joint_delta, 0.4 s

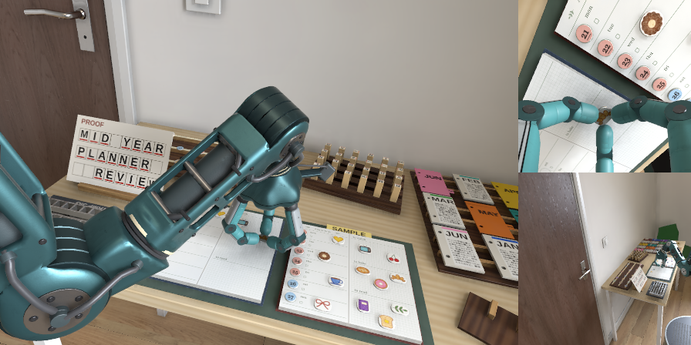R joints 49 10 116 29 -96 142, 365 -244 27, 0 0 -100, -100 0 0, 16, tips 0 -16 137, 15 8 136, -14 8 137. Torso joints 591. Base. Camera -62 -282 410, 85 11 -51, 18 -98 8

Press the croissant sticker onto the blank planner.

R503500486511500473485t500504497i494497497m507496495 B500500500
